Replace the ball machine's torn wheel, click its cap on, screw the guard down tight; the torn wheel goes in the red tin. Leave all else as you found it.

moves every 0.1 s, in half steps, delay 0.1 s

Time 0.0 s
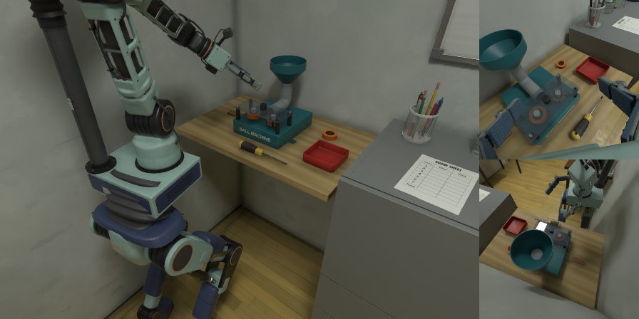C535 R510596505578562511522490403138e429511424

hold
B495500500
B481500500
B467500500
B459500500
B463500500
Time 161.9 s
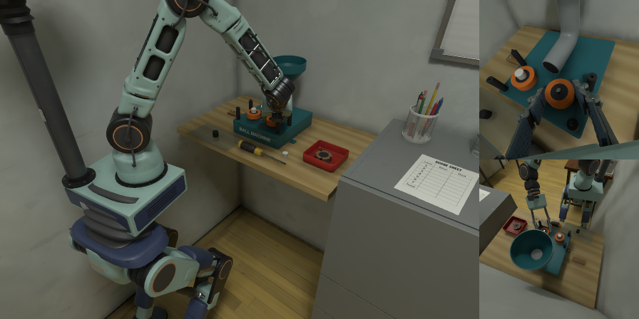C535 R529632510503567574600499497054e471520440

hold
hold
hold
hold
R500482500
R500462500
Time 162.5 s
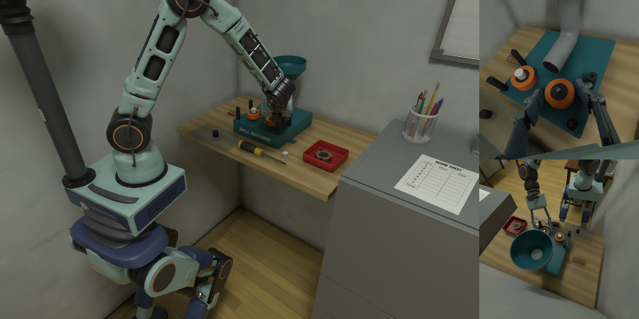C535 R529632510502568574600500497065e471520440

R498452500
R501454496500500500495
R506466479498504500500
R512480457498506500487
R517486430498508500500
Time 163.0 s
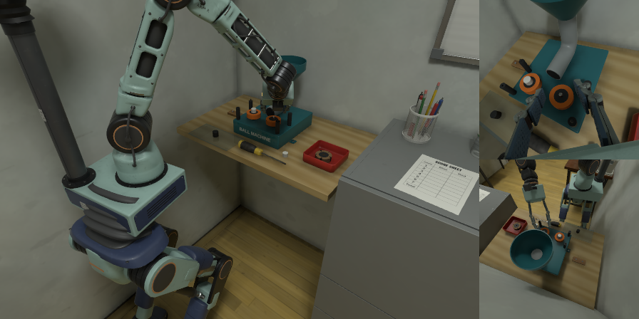C535 R529621507504568573600499495058e463516439

R523490411498510502489
R525500401498512502500
R524516405496512501492
R520546426496512501500e524510478
R513574454496512501500e540518481
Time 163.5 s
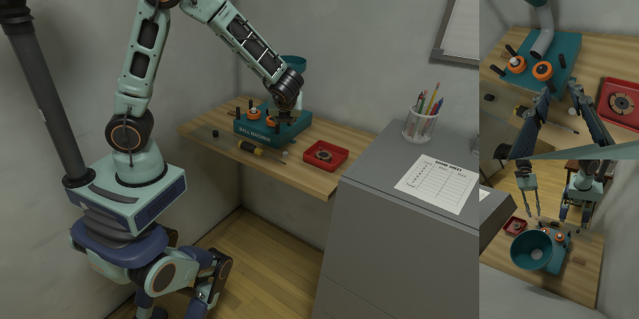C535 R536622483511570570599500484038e461515433

R506582479496510499500
R501572494496508499500
R498556500
R500538500498504500497
R500518500498502500500
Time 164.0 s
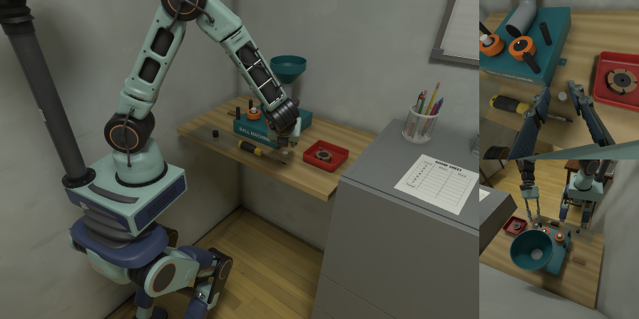C535 R537641479516572568597500478038e472520430

hold
hold
hold
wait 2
R501518504
R504534509502500502500
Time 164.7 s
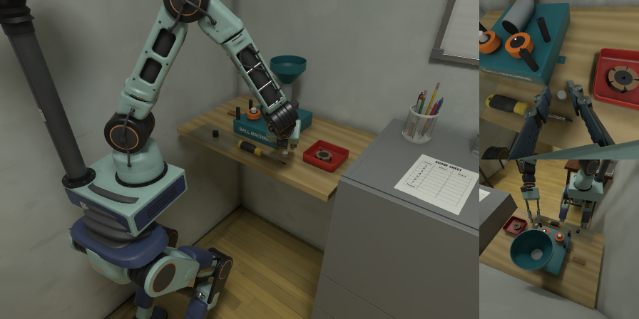C535 R537642479516572567597499477035e473521430

R502538509
R500530502
R498516500
hold
hold
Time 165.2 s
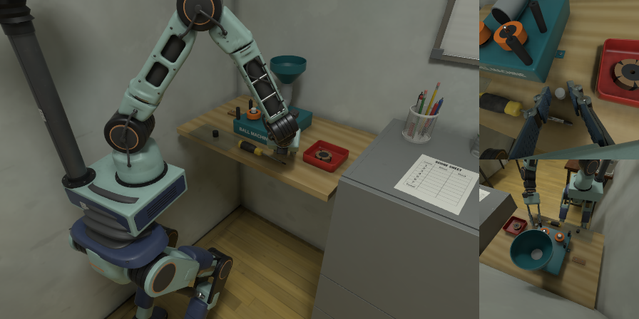C535 R537650480516572568597500477035e479525430

R500498500500500500465
hold
hold
hold
hold
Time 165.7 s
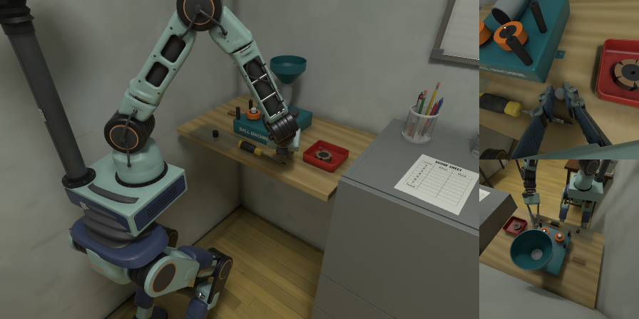C535 R537650480516572568597500477019e479525430

hold
hold
hold
R500488500
R500472500
R499454504
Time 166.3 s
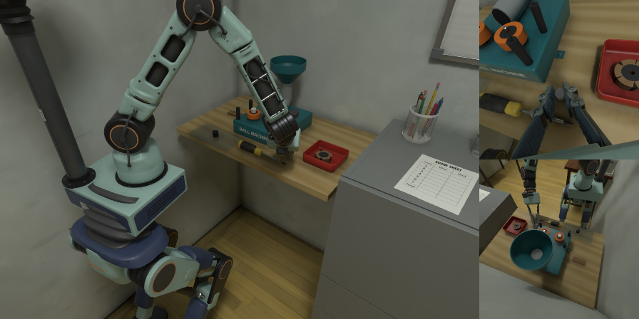C535 R537649480516572568597500477019e479524430

R499440508
R498416510
R497396516
R492392531498500500500
R486402550
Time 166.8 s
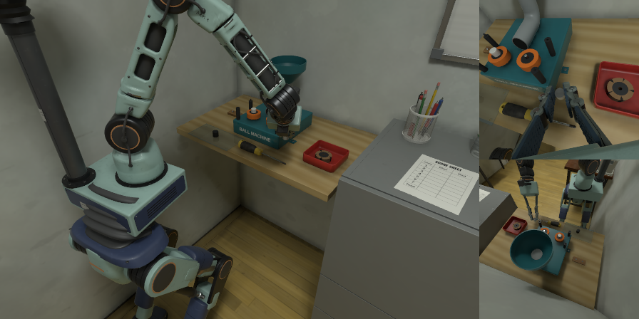C535 R537629482516572568597500477019e464516433

R477440577
R473478599
R474510597
R477528577
R485534548
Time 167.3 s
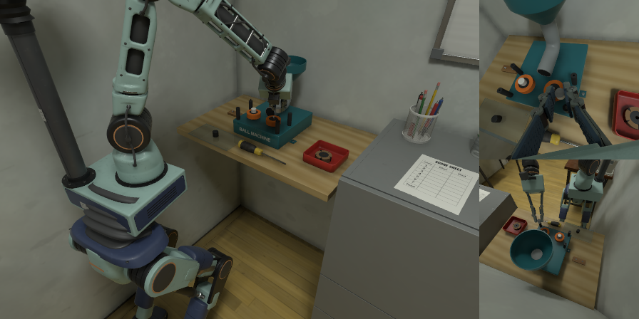C535 R531616503516573567597500477019e452512437

R493532527
R498520512
hold
hold
hold
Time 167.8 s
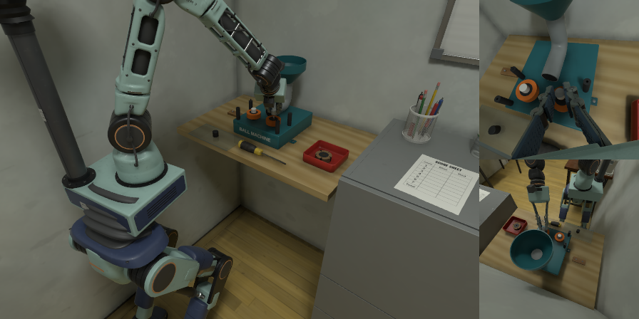C535 R529622510516572567597500477019e456513440

R498502498
R498506498
R498510498502500500500
R500512500
R500512500
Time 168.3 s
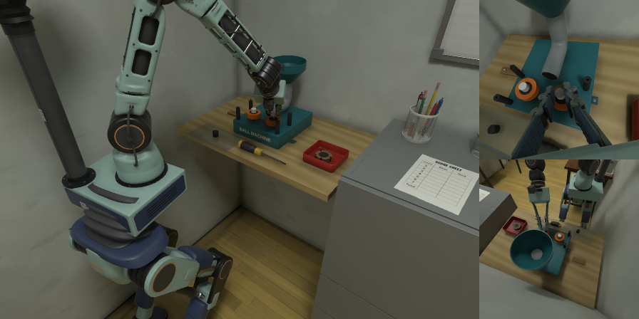C535 R528624510516572568597500477019e457513440

R500512500
R500510500
hold
hold
hold
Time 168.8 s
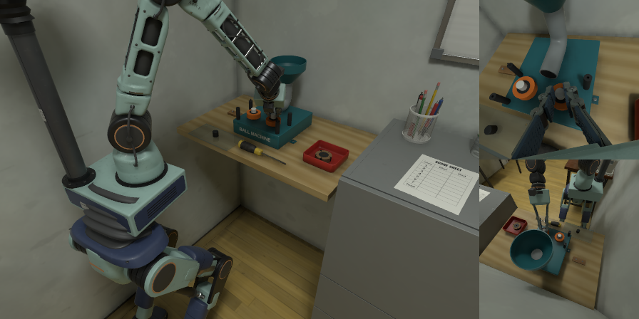C535 R528626510516572568597500477019e459514440

R498504500
R498510500
R498512500500500500500
R498512500
R500516500
R500520500
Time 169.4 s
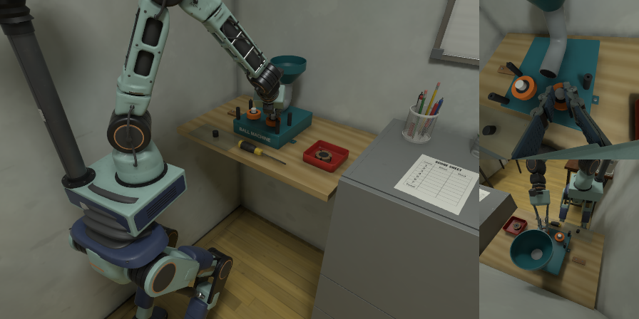C535 R528627510516571568597500477019e460514440

hold
hold
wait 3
R498514500
R498508500
R498502500
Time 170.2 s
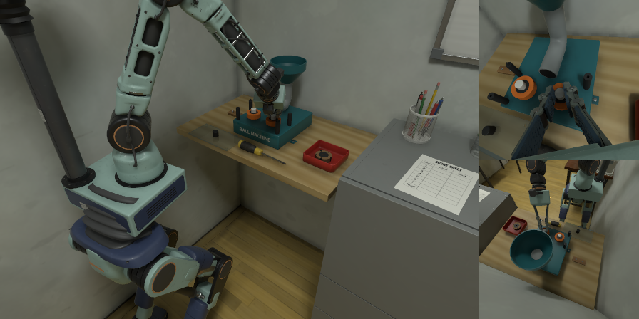C535 R528627510516571568597500477019e460515440

R498498500
R498496500
hold
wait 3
R500500500
hold
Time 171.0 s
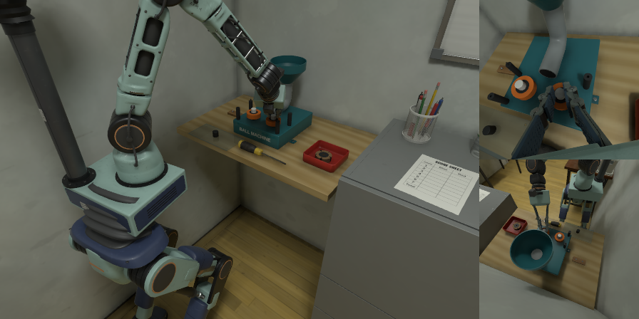C535 R528627510516572568597500477019e459514440

hold
hold
R498500500500500500515
hold
hold
hold
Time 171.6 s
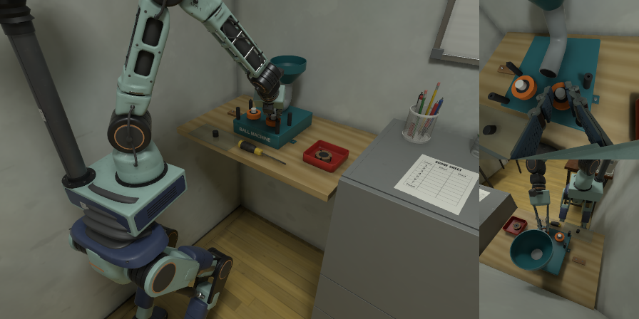C535 R528627510516572568597500477031e459514440

hold
hold
R500486500
R500472500
R500466500
R498470500500498500500
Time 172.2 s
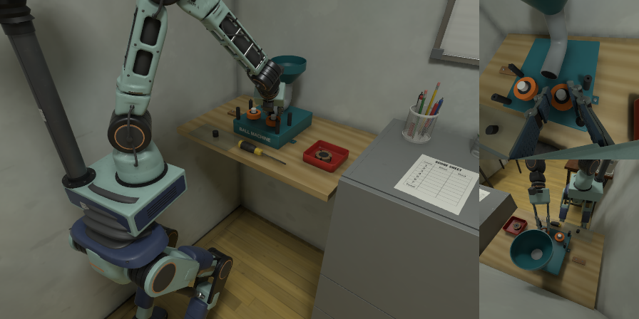C535 R528624510516572568597500477034e457513440

R479476502500490500500
R454480506498480500503
R427488509498470500500
R408496511498464500500
R398504513498462502500
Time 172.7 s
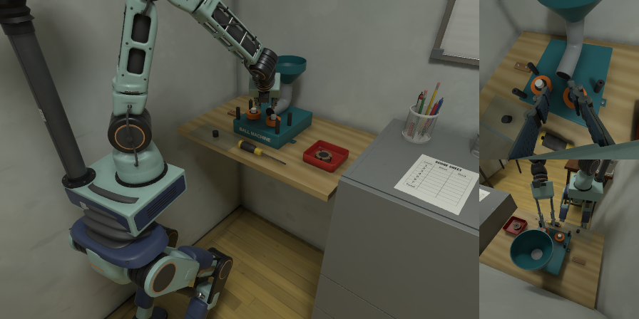C535 R519618511507572569600499490037e451511439

R392510514498464502500
R394520513498464502500
R398530511498462500504
R406546513498462500500
R417558511498462502505
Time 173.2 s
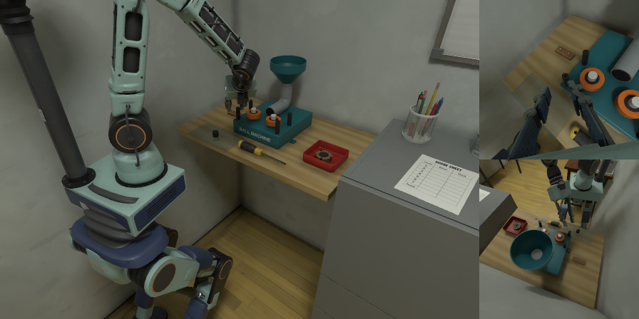C535 R491622514484574565597499524037e445510439

R435562508498466502500
R455556504498474500500
R469544500500480500500
R484532501500488500500
R496518501500494500500
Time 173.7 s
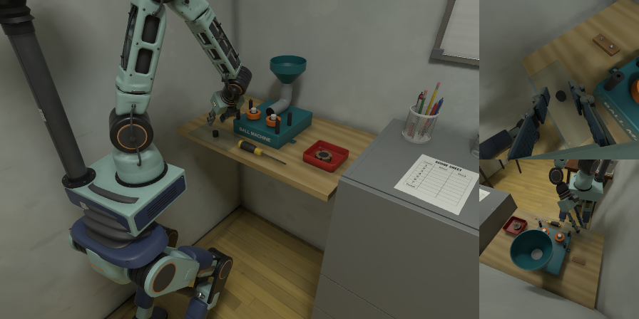C535 R475637516467575558587499550042e456514445

hold
hold
hold
hold
R497516504498500500500
R497530506498500502500
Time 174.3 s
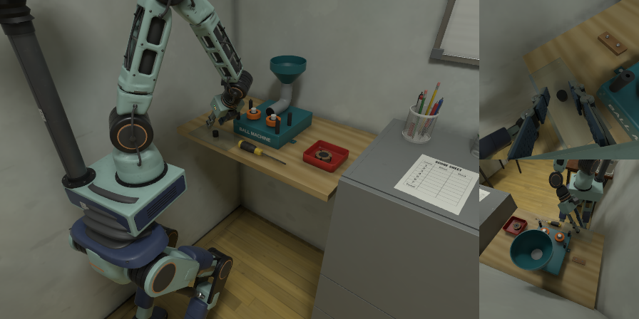C535 R474639516466575557585499552042e458515446

R497536506
R499534504
R498530502
R498524500
R500512498e513506496
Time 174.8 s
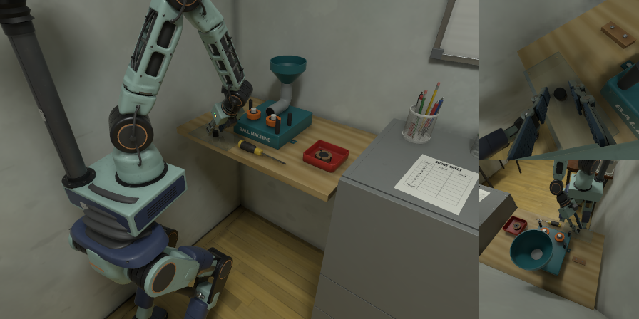C535 R473648518465575556585501553042e466519449

hold
R500500500
R500500500498500500460
R500500500500500500460
R500500500500500500460
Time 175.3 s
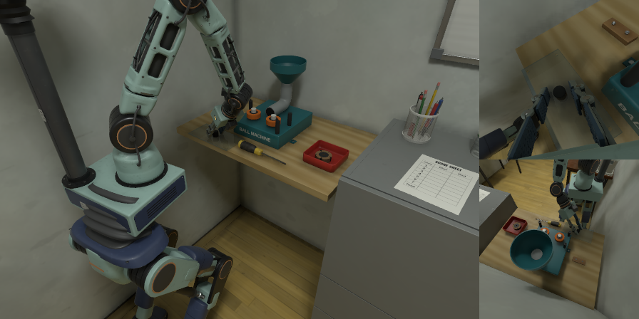C535 R473649517465575556585501552041e467519449

hold
hold
hold
hold
hold
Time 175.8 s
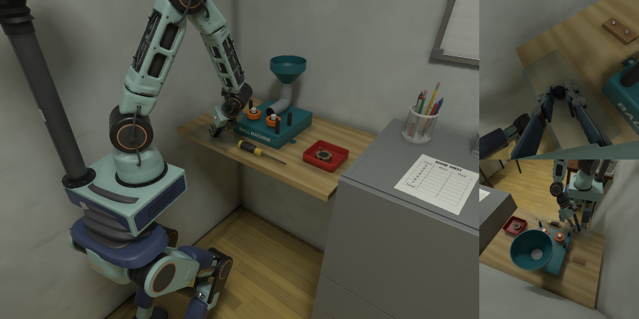C535 R473649517465575556585501552023e467519449

R500484500
R500468500
R500454500
R500444500
R502424500
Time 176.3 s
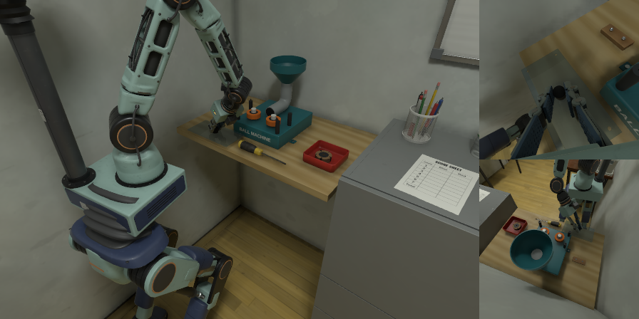C535 R473643517465576556585501552022e462516447

R504406501
R514398501
R530402502
R560422503
R587446502
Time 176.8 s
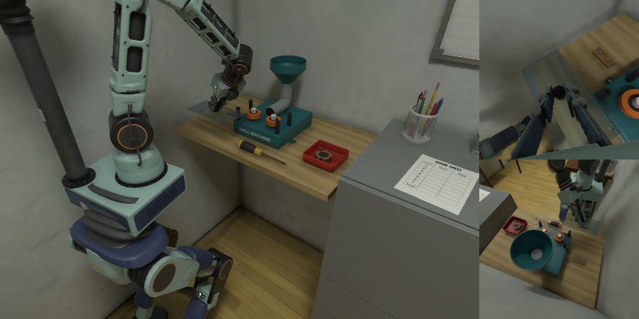C535 R477619517465576555585501552022e445510441

R606474502
R608494502
R608504502
R604506501
R591512501
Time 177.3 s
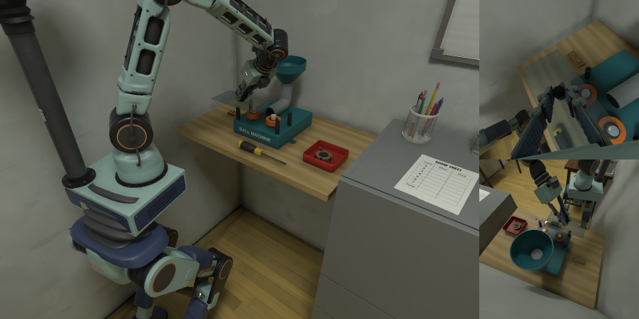C535 R503612518464575555585502553022e460515444

R573516501
R548520503
R526522501e525516497
R510516500
hold
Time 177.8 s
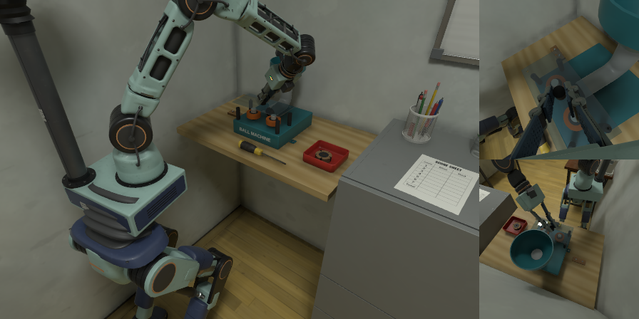C535 R520617518464575555585501553022e474523447

hold
hold
hold
R500500500
R498504502500500498500
R498508502
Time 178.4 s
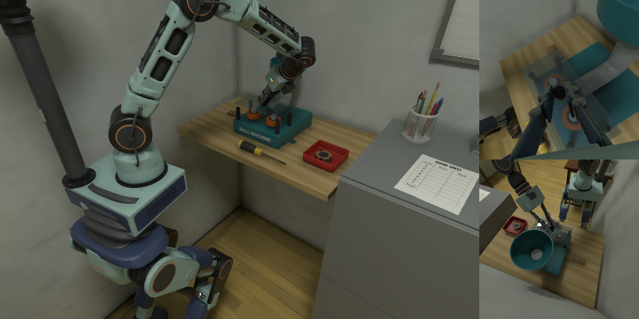C535 R521617518465575556585501552022e474523447

R500510502
R500510500
R500508500
R498508500
R500510500
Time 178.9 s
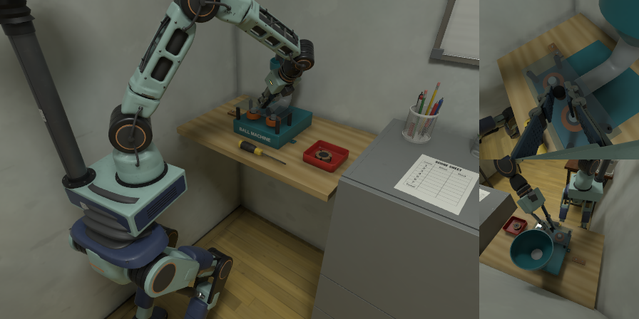C535 R520620518466576556585500552022e475524447

R500508500
hold
hold
hold
R500500500498500500517
hold
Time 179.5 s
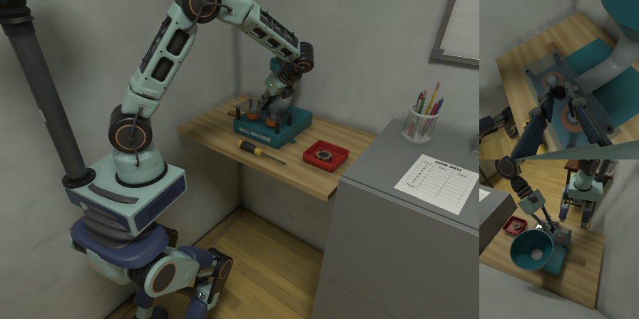C535 R520621518466576556585500552022e476524447

R500500500500500500500
hold
hold
hold
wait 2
R500484498
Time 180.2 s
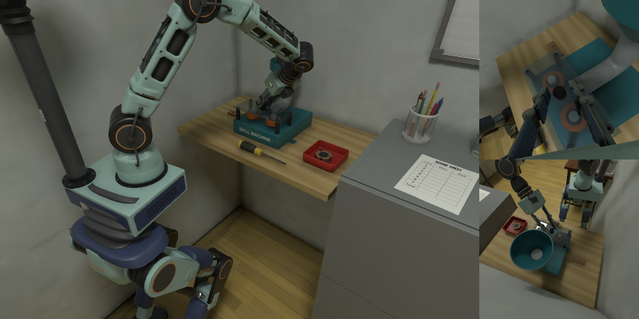C535 R520622518466576555585500552040e475524447

R503470494
R503462493
R502464498498498500497
R490468519493490497500
R475474544487478492495
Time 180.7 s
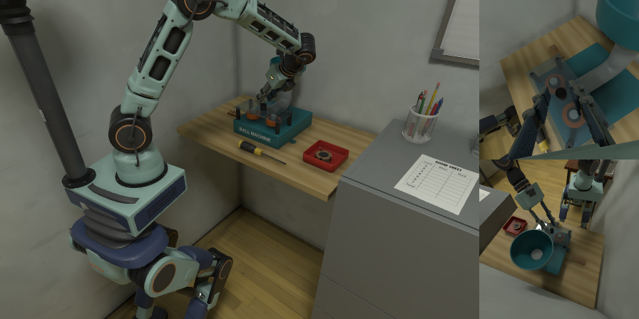C535 R521614517466576555585500553037e473522446

R460474572481466484500
R450474590476458477495
R442484601476456475500
R442502603479456474495
R450538590481456470500
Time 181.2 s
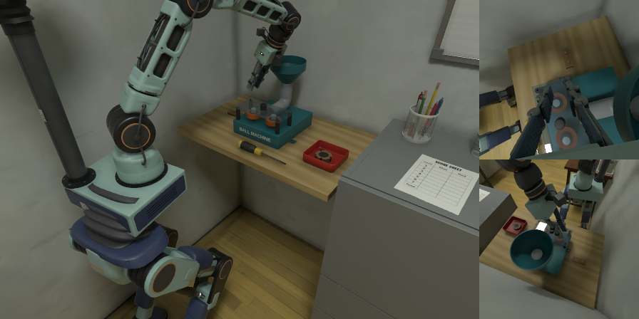C535 R510608537466590528564500577027e469524461

R459570576486454469500
R468594561489456470500
R474602550491460472500
R478596541493466474500
R482584533496470477497
